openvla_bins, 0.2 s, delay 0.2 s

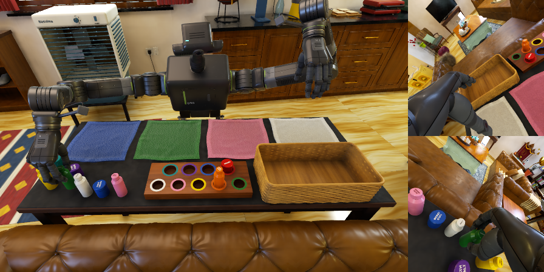R -421 114 638, 2 77 64, 0 64 -77, 24, tips 15 26 124, 24 65 126, 6 66 125, -10 41 57, -22 40 52. L 316 -162 677, 2 77 64, -1 -64 77, 96, tips 15 12 123, 21 -106 124, 4 -106 125, -13 -107 122, -28 -104 102. Base. Camera 572, -2 -77 -64

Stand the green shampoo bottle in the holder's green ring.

128 112 115 128 128 128 25 128 128 128 128 128 128 128 128 128 128 128 128 128 128 128 128 128 128 128 128 128 255 128 128 128 128 128 128 128 128 128 128 128 128 128 128 128 128 128 128
